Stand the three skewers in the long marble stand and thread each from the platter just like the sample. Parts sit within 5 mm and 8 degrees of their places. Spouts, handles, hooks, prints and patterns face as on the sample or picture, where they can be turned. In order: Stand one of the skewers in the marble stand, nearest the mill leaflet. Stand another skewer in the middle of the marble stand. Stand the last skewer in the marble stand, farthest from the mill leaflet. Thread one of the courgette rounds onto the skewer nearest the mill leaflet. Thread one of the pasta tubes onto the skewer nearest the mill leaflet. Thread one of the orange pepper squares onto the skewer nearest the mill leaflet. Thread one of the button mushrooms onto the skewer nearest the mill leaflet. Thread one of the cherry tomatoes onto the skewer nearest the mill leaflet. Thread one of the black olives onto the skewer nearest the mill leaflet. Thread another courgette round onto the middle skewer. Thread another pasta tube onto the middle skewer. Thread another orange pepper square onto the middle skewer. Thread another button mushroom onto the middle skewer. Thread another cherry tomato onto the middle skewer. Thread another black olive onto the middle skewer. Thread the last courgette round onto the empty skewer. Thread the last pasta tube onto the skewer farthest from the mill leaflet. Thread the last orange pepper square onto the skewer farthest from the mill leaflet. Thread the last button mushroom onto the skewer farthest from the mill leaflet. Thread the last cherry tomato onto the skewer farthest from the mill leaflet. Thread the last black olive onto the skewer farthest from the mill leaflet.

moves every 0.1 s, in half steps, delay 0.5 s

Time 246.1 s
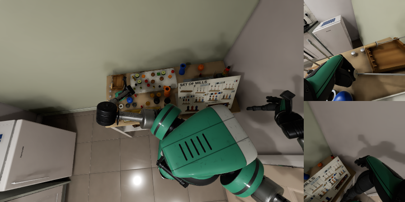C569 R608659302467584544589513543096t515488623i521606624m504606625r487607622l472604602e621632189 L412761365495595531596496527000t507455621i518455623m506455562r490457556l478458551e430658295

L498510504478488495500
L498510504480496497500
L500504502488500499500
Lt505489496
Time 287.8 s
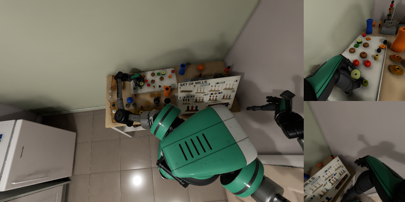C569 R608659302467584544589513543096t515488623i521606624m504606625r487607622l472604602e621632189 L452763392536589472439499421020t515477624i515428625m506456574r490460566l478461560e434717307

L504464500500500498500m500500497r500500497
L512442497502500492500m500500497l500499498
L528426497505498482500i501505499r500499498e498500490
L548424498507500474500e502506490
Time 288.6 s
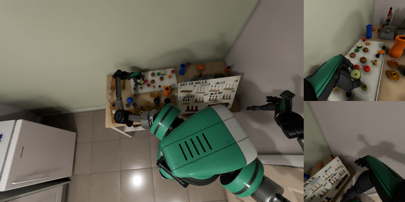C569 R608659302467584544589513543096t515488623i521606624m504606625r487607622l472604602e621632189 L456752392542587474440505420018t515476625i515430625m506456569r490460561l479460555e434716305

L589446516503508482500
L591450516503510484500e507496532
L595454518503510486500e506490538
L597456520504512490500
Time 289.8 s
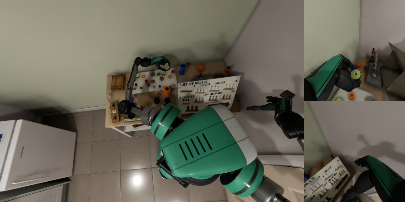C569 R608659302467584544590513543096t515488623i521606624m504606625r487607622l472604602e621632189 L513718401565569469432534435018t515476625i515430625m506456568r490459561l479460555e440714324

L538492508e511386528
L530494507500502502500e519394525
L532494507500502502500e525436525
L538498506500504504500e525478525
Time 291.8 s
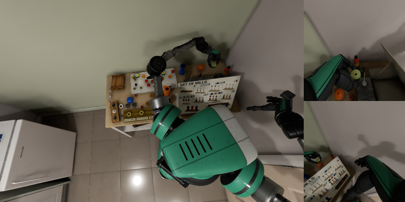C569 R608659302467584544589513543096t515488623i521606624m504606625r487607622l472604602e621632189 L590714396516589456406500466018t515476625i515430625m506456568r490459561l479460555e491662362

hold
hold
L505500486t501493499i500506499
L511500471502500500500m500500499
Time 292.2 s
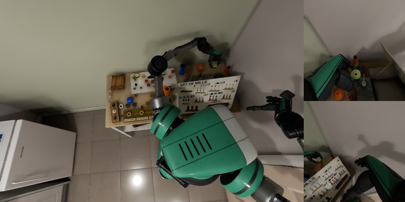C569 R608659302467584544589513543096t515488623i521606624m504606625r487607622l472604602e621632189 L591714396515589456406499466018t515476625i515430625m506456568r490458560l478460554e493662362

L514500465r500500499l500499499
L515500467i501507499m500499499
L509506480m500499499r499500498
L502512492
L500516500
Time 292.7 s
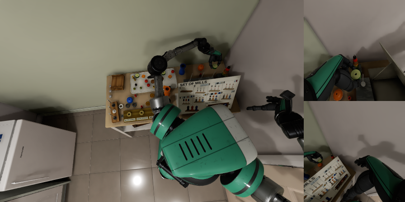C569 R608659302467584544589513543096t515488623i521606624m504606625r487607622l472604602e621632189 L592714394515589456406499466018t516476625i515430625m506456567r490458560l478460554e492661362

L498518502
L500512500
hold
hold
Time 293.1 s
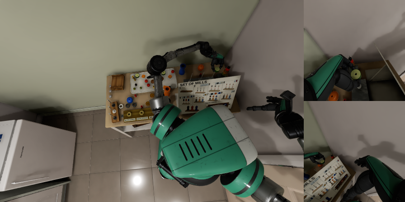C569 R608659302467584544589513543096t515488623i521606624m504606625r487607622l472604602e621632189 L594716389515589457406499466018t516476625i515430626m506455566r490458558l478459553e491660362

hold
L500504500t499492498i501508498m500500499r500499500l501500499
L500506500t499491498i501509498m500500498r500499499
L500506500500502500500r500499498l500500498
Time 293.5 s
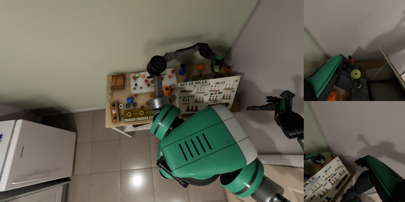C569 R608659302467584544589513543096t515488623i521606624m504606625r487607622l472604602e621632189 L594718389515589457406499466018t517476625i515430626m506455566r490458558l478459553e491661362

Lm500500498
hold
hold
L498512500
L498520500
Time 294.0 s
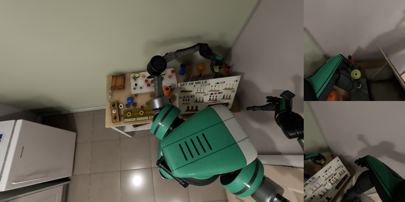C569 R608659302467584544589513543096t515488623i521606624m504606625r487607622l472604602e621632189 L594718389515589457406499466018t516476624i515431625m506455564r490458558l478459553e492661362

L500526500
L500532500
L500548500
L498566500500498500500
L498580500500494500500
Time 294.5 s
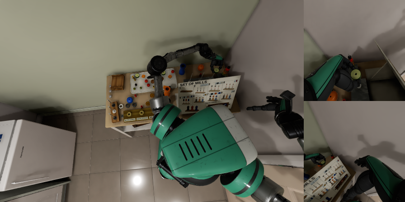C569 R608659302467584544589513543096t515488623i521606624m504606625r487607622l472604602e621632189 L594719389515589457406500467018t516476624i515431625m506455563r490458556l478459551e492662362

L496588500500488500500
L496586500500484500500
L496578500500482500500
L500554500500484500500
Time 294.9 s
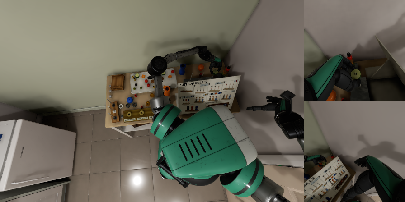C569 R608659302467584544589513543096t515488623i521606624m504606625r487607622l472604602e621632189 L594727389515589457406500467017t516476624i515431625m506455563r490458556l478459551e492666364

L498532500500488500500t500497500i500502500m500500501e508500502
L500512500t499504502i499496502m500501511r500502510l501502508
Lt499501502i499497502
Lt499499501i499495501m500500509
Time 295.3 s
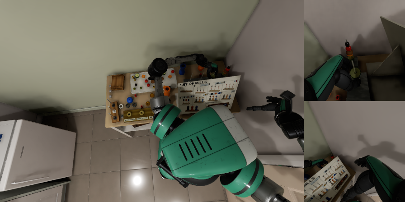C569 R608659302467584544589513543096t515488623i521606624m504606625r487607622l472604602e621632189 L594742389518589458408500460011t516471624i515435624m506455563r490457556l478459551e492671365

Lt500495500
Lt500501500i500501500
Lt500504500
Lt500505500
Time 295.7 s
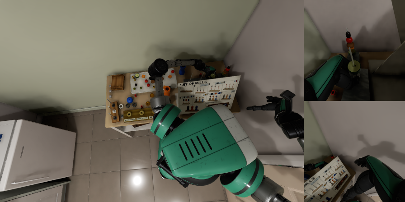C569 R608658302467584544589513543096t515488623i521606624m504606625r487607622l472604602e621631188 L594750389522589460412500452005t515467623i516438624m506456566r490458558l478460553e493672365

hold
Lt500501500
L496498508t500499500e502498500
L491498516e502496500
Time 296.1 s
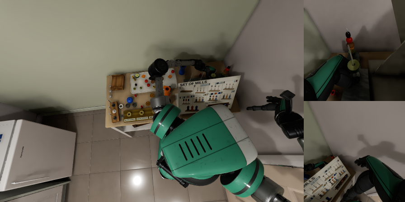C569 R608659302467584544589513543096t515488623i521606624m504606625r487607622l472604602e621631188 L594750389522589460412500452007t515467625i515433626m506456574r490460566l479461559e493672365

L483492527e494498498
L480484535e494500500
L485460529e490488496
L493440512e484482495
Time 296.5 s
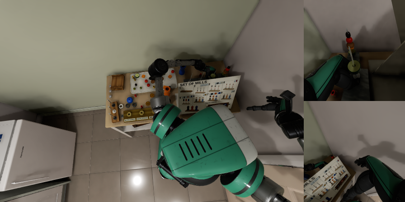C569 R608659302467584544589513543096t515488623i521606624m504606625r487607622l472604602e621631188 L594750389522589460412500452011t515472625i515435626m506456574r490459566l479461559e493672365

L500422502
L502424496
L509442486
L515470471
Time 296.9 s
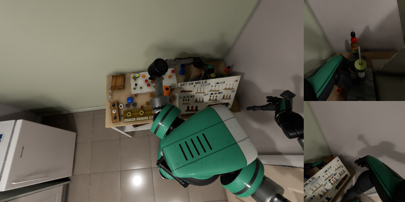C569 R608658302467584544589513543096t515488623i521606624m504606625r487607622l472604602e621631188 L591748394522589460412500452010t515471625i515435626m506456574r490459566l479461559e492671365

L519490467
L515498473
L509500484
hold
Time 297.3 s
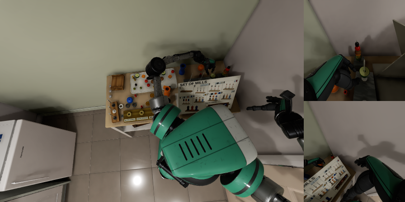C569 R608659302467584544589513543096t515488623i521606624m504606625r487607622l472604602e621631189 L590734396522589460412500452010t515471625i515435626m506456574r490459566l479461559e489666363

hold
hold
Lt500496500i500505500
L500502500t501493498i501507498m500500499r500500499
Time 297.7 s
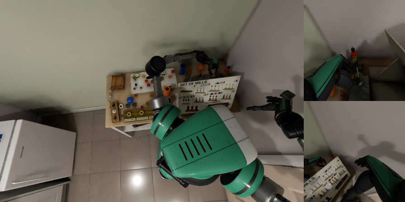C569 R608659302467584544589513543096t515488623i521606624m504606625r487607622l472604602e621631189 L593730390522589460412500452010t515471625i515435626m506456574r490459566l479461559e490662362

L500510500t500497500i500503500m499500500r500501500
L500522500t500495499i501505499
L500538500t501490497i502510497m500500497r500500498l500500498
L500550500t500501500i500499500m501500500r500499500l500500501
L498560498500500502500t499504501m500500501
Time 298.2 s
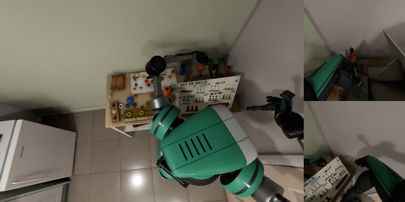C569 R608659302467584544589513543096t515488623i521606624m504606625r487607622l472604602e621631189 L594730389522589460412500452007t515469625i515438626m506456574r490459566l479461559e490662362

L498562498t498506502i498493502m500500502r500500501l501500501
L500552498t498505502i498493502
L500538498t498504501
L500522500i499495502
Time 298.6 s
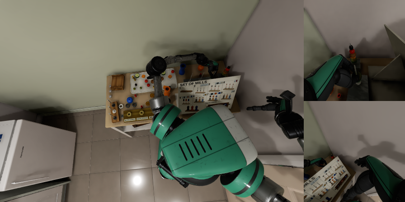C569 R608658302467584544589513543096t515488623i521606624m504606625r487607622l472604602e621631188 L594737390522589460412500452000t517461623i517446624m506456572r490460565l478461558e491665363

L498518498t497503500i499495501
L498518498t496503500i499495501
hold
L498516498t495506500i498492501
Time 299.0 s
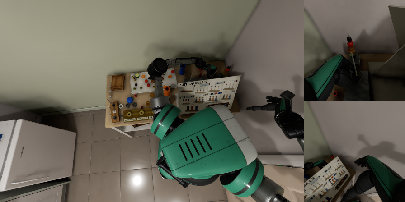C569 R608659302467584544589513543096t515488623i521606624m504606625r487607622l472604602e621631189 L594746389521589460412499452002t517466625i516441625m506456574r490460566l479461560e492669364

L498508498t495512500i498485501
L500502500500500500500t495519500i498478500
L500500500t498515500i499478500
L500498502t502504500i500490499
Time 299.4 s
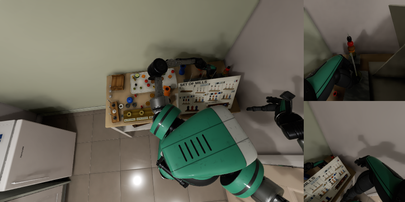C569 R608658302467584544589513543096t515488623i521606624m504606625r487607622l472604602e621631188 L594746389522589460412500452003t517467624i516441625m506456574r490460566l479461559e493670365

L493492512t503498500i501504500
L485484523t502496500i501508500
L472472539i501507500
L458458550i500503500
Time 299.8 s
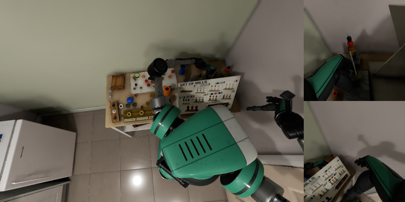C569 R608659302467584544589513543096t515488623i521606624m504606625r487607622l472604602e621632189 L594746389522589460412500452029t512482624i514421625m506456574r490460566l479461559e492670364

L442442549500498500500
L434428537
L423426526500498500500
L413436518500496502500
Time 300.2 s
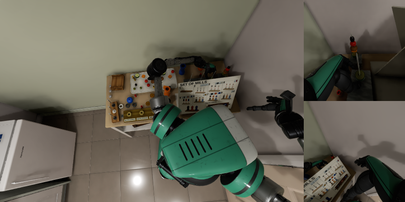C569 R608658302467584544589513543096t515488623i521606624m504606625r487607622l472604602e621631189 L592744393522589460412500452025t515480624i515425625m506456574r490460566l479461559e491670364

L402450510498492502500
L396460501498490502500
L392472493500488502500
L391480487500488500500
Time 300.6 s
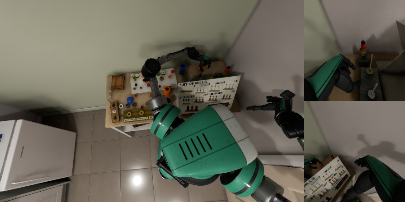C569 R608659302467584544589513543096t515488623i521606624m504606625r487607622l472604602e621631189 L579731402523589461413500451023t515480624i515426625m506456574r490460566l479461559e483668363

L395486485498488500500
L405488484498488502500
L429492489500492502500
L456496492500496502500
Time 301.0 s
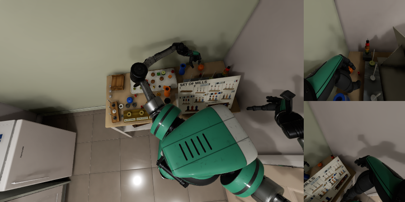C569 R608659302467584544589513543096t515488623i521606624m504606625r487607622l472604602e621631189 L555720404525589463417500444023t515480624i515426625m506456574r490460566l479461559e460668353

L480498497
hold
L500500500
L500500500500498500500
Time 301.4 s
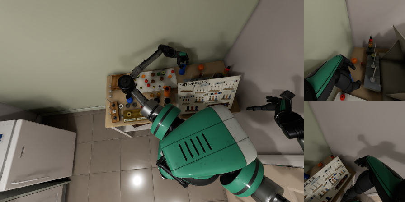C569 R608658302467584544589513543096t515488623i521606624m504606625r487607622l472604602e621632189 L537718401528589465422500437023t515480624i515426625m506456574r490460566l479461559e447679345

hold
hold
hold
hold
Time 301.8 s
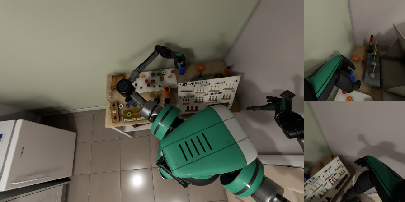C569 R608659302467584544589513543096t515488623i521606624m504606625r487607622l472604602e621631188 L533717401528589465423499436023t515480624i515426625m506456574r490460566l479461559e444685341

L502500498500502500500
L502500498500504502500
L502502496500504502500
L504502496502504504500
L504502496504506504500
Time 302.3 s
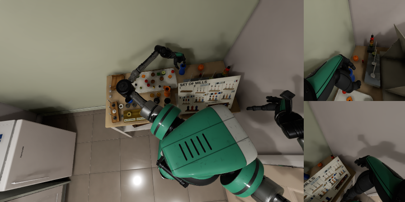C569 R608659302467584544589513543096t515488623i521606624m504606625r487607622l472604602e621631189 L533717401528589465423499436023t515480624i515426625m506456574r490460566l479461559e444685341

L504500496504508506500
L502502494502508506500
L500502496504508506500e504484504
L496502496504508508500
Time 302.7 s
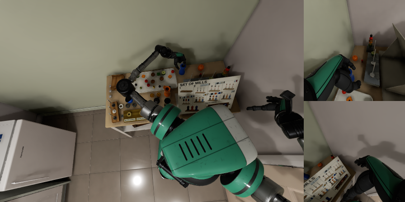C569 R608659302467584544589513543096t515488623i521606624m504606625r487607622l472604602e621631189 L533718400527590464422499437023t515480624i515426625m506456574r490460566l479461559e444684342

L492500496504508508500e502492502
L486504497504506510500e500502500
L482500501506506510500e498506498
L476500503506506510500e496510496
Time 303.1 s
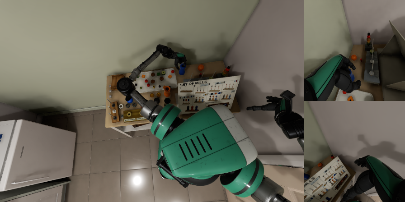C569 R608659302467584544589513543096t515488623i521606624m504606625r487607622l472604602e621631189 L534718399521591466419497442023t515480624i515426625m506456574r490460566l479461559e445682343

L468500503506504510500e494520494
Re500502500 L460498504506502510500e491424478
L454500504504502510500e489404472
L426496511507496512500e478404459
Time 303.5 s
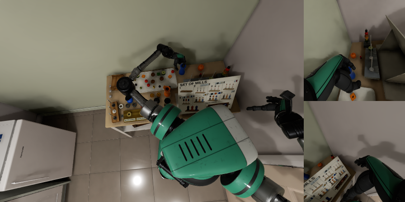C569 R608659302467584544589513543096t515488623i521606624m504606625r487607622l472604602e621631188 L531719399513594468416494446023t515480624i515426625m506456574r490460566l479461559e445681343

L393502515507490512500e465430444
L378502514506486510500e461454440
L380508505502486506500e461476440
L402508498500490504500e468490449
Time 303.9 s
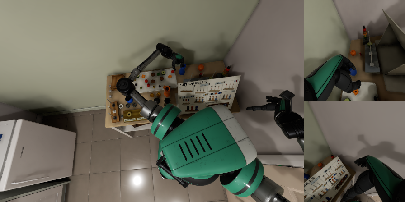C569 R608658302467584544590513543096t515488623i521606624m504606625r487607622l472604602e621632189 L528719399506596471414491451023t515480624i515426625m506456574r490460566l479461559e445682342

L426514493500494502500e476502463
L436516491498494500500e476510463
L437518489498492498500e478514465
L441522485496492496500e478518463
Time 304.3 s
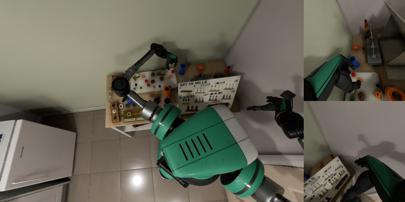C569 R608659302467584544589513543096t515488623i521606624m504606625r487607622l472604602e621631189 L509719401502597475417487445023t515480624i515426625m506456574r490460566l479461559e439668333

L445526480496494494500e480524467
L453530480496494492500e483526469
L461532478494494490500e485530471
L469534477494496490500e487532473
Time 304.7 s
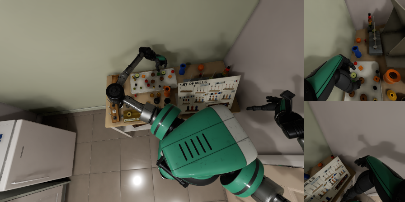C569 R608659302467584544589513543096t515488623i521606624m504606625r487607622l472604602e621631188 L496722399503597475420488441023t515480624i515426625m506456574r490460566l479461559e435669326

L479534477495496488500e489536476
L485532479495498488500e491534478
L491532478495498488500e493534480
L495530480495498488500e495532484
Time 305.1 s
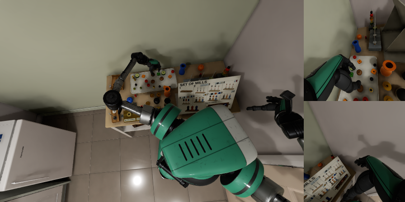C569 R608658302467584544589513543096t515488623i521606624m504606625r487607622l472604602e621631188 L485728395510596472423490437023t515480624i515426625m506456574r490460566l479461559e431674318

L499526484496500490500e497532488
L501524486496500492500e497524488
L503522486496500492500e500524494
L506514490498500492500e500518494
